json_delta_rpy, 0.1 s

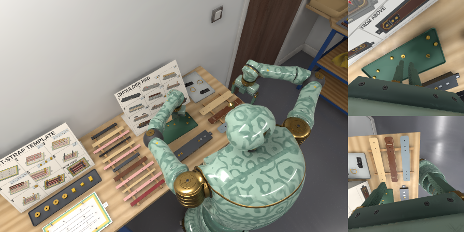R 394 -284 245, 0 0 -100, -94 -34 0, 110. L 542 47 64, -3 2 -100, -59 -81 0, 14. Base. Camera -149 390 1277, 50 -24 -84, -47 -88 -3

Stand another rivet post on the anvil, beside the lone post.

{"left": {"position": {"x": 1.9, "y": 0.5, "z": -7.2}, "rotation": {"roll": -0.1, "pitch": -0.5, "yaw": -0.7}}}
